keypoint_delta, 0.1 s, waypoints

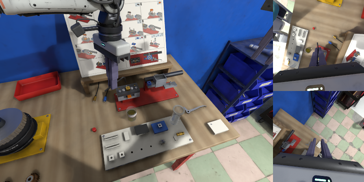R 346 194 303, 18 97 19, 70 0 -71, 22. L -87 334 333, -7 99 -15, -67 7 74, 4. Base. Head 0 48. Camera 481, 0 74 67, 100 0 0

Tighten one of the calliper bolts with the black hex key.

R500500500501499499500499499 L503513489507492456512493481 B500500499 E495500
